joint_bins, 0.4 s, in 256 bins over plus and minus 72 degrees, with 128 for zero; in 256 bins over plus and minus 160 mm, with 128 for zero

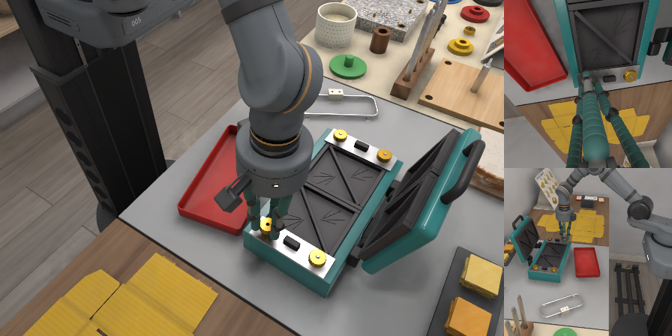R joints 27 -8 47 94 -12 45 -154, 585 -201 94, 0 0 -100, 83 56 0, 25. Torso joints 804. Base. Camera 748 -508 647, -35 54 -77, 84 55 1

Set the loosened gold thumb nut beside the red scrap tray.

126 134 120 131 127 133 158 31 128 128 128 128
